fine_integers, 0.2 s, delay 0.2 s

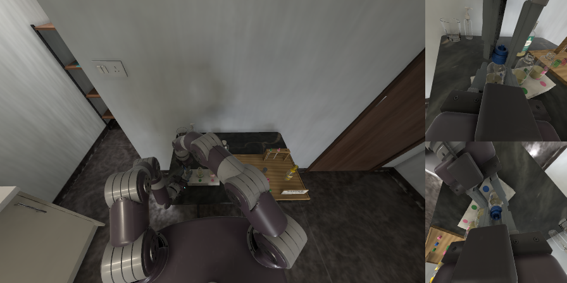R 482 108 140, 1 1 -100, 74 67 1, 25. L 483 106 92, 85 -50 -18, -50 -86 0, 39. Base. Head -6 49. Camera 21 -6 892, 65 -7 -75, -10 -100 0
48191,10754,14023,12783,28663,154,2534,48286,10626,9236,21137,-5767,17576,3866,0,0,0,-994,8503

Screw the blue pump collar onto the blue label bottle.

48175,10758,13528,14387,27893,127,0,48287,10620,9241,21126,-5783,17594,19,0,0,-1,-989,8501
